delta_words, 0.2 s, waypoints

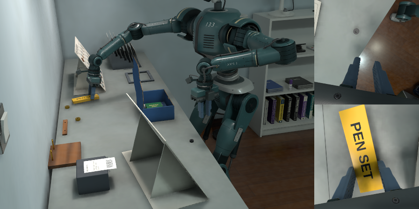R -409 760 1900, -20 97 -11, -41 1 91, 43. L 175 646 1363, 1 100 1, 86 -1 51, 26. Base. Camera 786, -2 40 92, 100 4 0

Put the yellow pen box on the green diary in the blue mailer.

R up 31 near 1 tipaway 0 close 10 L right 0
